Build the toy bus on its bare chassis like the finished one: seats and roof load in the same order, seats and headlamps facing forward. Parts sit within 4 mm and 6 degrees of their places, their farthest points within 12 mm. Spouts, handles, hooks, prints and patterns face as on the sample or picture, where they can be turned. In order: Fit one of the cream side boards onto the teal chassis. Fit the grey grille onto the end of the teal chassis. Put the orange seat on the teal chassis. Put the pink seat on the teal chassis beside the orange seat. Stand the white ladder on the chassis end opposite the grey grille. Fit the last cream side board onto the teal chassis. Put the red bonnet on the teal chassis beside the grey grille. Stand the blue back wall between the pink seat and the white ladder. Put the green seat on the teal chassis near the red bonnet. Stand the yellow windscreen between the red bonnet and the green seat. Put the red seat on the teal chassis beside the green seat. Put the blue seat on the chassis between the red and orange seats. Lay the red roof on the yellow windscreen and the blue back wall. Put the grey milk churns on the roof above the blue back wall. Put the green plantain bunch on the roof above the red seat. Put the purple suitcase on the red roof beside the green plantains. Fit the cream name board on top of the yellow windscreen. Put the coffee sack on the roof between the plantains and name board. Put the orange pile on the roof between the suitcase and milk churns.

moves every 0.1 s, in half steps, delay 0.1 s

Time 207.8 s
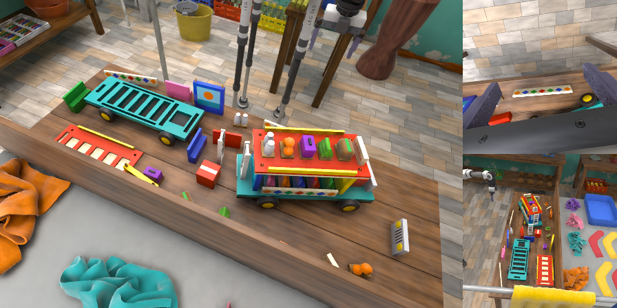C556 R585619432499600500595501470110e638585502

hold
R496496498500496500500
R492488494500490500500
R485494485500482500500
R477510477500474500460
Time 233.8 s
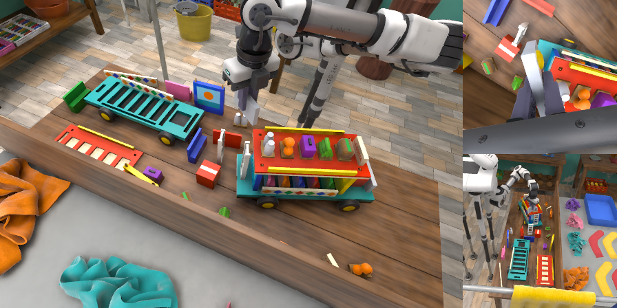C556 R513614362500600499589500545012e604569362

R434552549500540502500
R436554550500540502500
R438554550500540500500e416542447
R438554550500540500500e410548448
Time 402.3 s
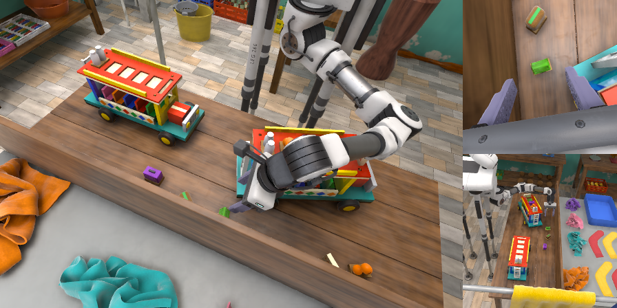C556 R511640315457589513528499596066e609616353

Re518438507
R502498500
hold
hold
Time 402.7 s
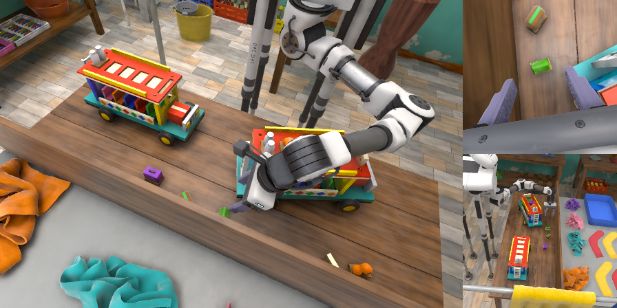C556 R511640315457590513528499596066e611608354

hold
Re511382516
Re503294530
R506498498e489324534
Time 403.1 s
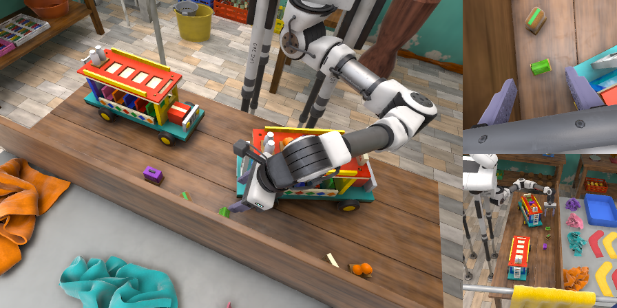C556 R510640315457589514528499596066e612601355

Re481404525
Re481432517
hold
Re496484504
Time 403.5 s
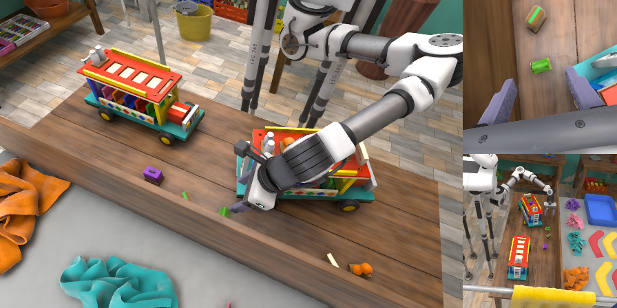C556 R511640315457589513527499596066e608573360

hold
hold
hold
R500516500500498500500e506520494
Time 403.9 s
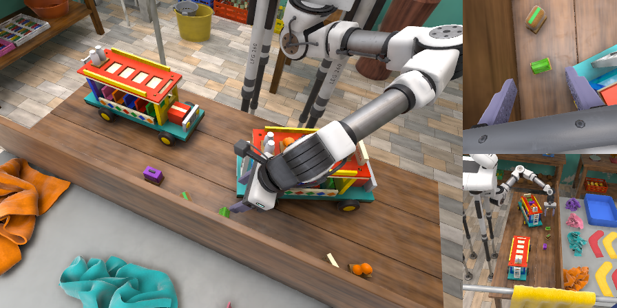C556 R511640315457589513527499596066e608571360

R498540500500496500500e510540488
R494570498500494500500
R490590500498492500500
R490598500498490500500
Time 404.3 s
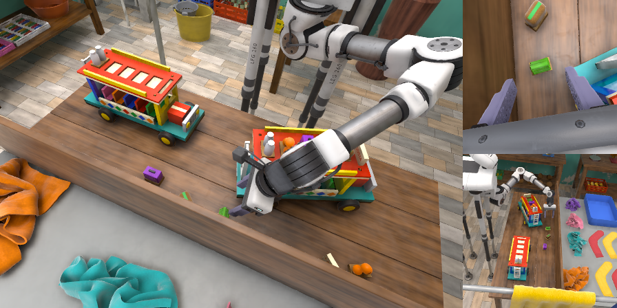C556 R510648315457589512525499597066e609577358

R490596500498490500500
R482584501
R476570503500498500500
R476556505
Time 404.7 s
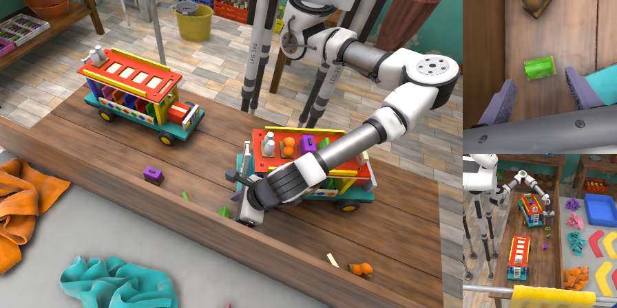C556 R507668315456590509519500598066e607585354

R480546505
R486530501
R492518502
R496508500
